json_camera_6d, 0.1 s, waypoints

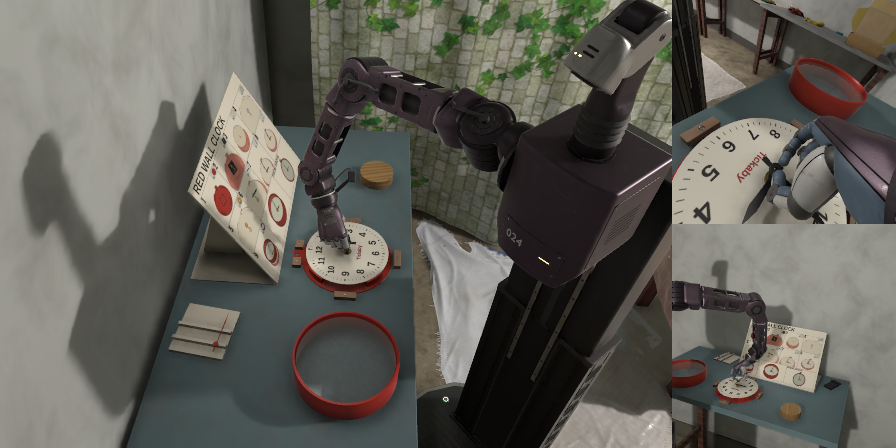R 26 49 1402, 31 58 75, 9 77 -63, 2, tips 15 28 91, 17 47 92, 6 38 53, -8 36 47, -18 35 43. Base. Camera 1092, 1 -70 -72
{"arm": {"position": [0.026, 0.049, 1.402], "rotation": [0.948, -0.261, -0.185, 0.089, 0.770, -0.632], "gripper": 0.002, "thumb": [0.015, 0.028, 0.091], "index": [0.017, 0.047, 0.092], "middle": [0.006, 0.038, 0.053], "ring": [-0.008, 0.036, 0.047], "little": [-0.018, 0.035, 0.043]}, "base": [0.000, 0.000, 0.000]}

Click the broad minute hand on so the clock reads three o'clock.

{"arm": {"position": [0.025, 0.051, 1.403], "rotation": [0.959, -0.259, -0.117, 0.122, 0.748, -0.652], "gripper": 0.001, "thumb": [0.016, 0.040, 0.085], "index": [0.018, 0.035, 0.085], "middle": [0.006, 0.038, 0.053], "ring": [-0.009, 0.036, 0.049], "little": [-0.017, 0.035, 0.044]}, "base": [0.000, 0.000, 0.000]}
